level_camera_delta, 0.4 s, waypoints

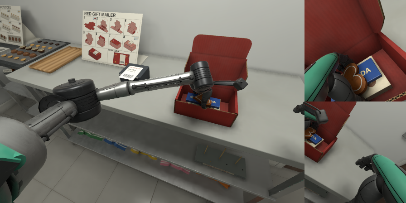R 344 283 189, 6 99 14, 37 -15 92, 96, tips 15 -12 123, 21 106 124, 4 106 125, -13 107 122, -28 103 103. L 196 408 418, 9 100 0, -37 4 -93, 79, tips 15 2 125, 20 -92 125, 4 -92 125, -13 -92 121, -28 -88 110. Base. Head 22 38. Camera 1325, -3 69 73, 100 4 0

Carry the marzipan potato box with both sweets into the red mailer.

R500500499500500499500t500500500i500499500m500499500r500500500l500501499 L500510500500499499486t499473500i500515500m500507500r501504500l500499500 B500500500 E500500
